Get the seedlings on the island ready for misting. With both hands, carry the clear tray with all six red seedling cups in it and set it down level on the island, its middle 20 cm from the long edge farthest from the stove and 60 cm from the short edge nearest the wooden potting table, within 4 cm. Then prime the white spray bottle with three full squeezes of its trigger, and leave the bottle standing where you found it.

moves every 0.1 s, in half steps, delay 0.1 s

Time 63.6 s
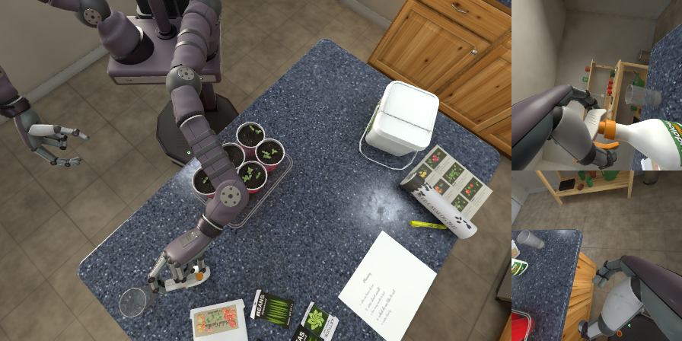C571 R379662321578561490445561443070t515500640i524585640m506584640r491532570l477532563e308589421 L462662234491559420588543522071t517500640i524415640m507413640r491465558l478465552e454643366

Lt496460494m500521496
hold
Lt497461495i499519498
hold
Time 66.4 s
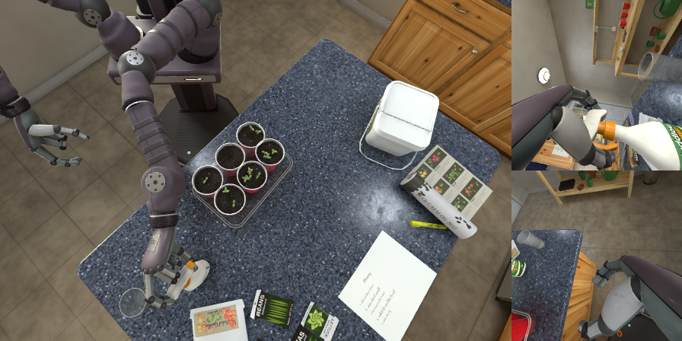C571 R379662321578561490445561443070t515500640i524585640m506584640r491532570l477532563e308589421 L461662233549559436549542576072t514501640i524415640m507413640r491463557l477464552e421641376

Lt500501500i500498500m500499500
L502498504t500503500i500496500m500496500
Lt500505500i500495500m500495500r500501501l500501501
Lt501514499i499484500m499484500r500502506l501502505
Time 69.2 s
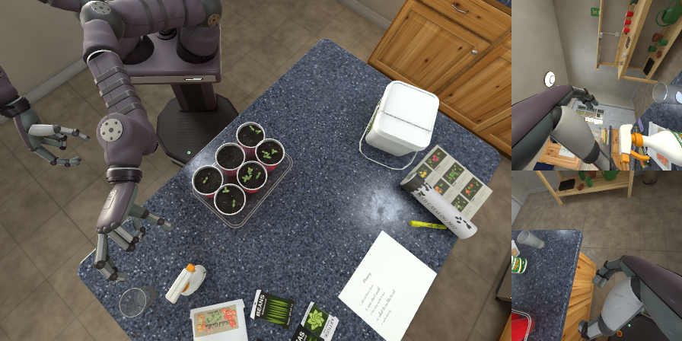C571 R379662321578561490445561443070t515500640i524585640m506584640r491532570l477532563e308589421 L447638253549559436549542576114t515523638i524393641m506392641r491468570l478468563e404621395

hold
hold
hold
hold
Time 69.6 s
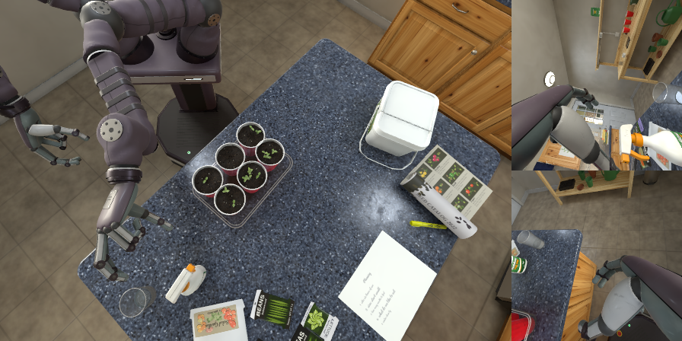C571 R379662321578561490445561443070t515500640i524585640m506584640r491532570l477532563e308589421 L447638253549559436549542576114t515523638i524393641m506392641r491468570l478468563e404621395

done
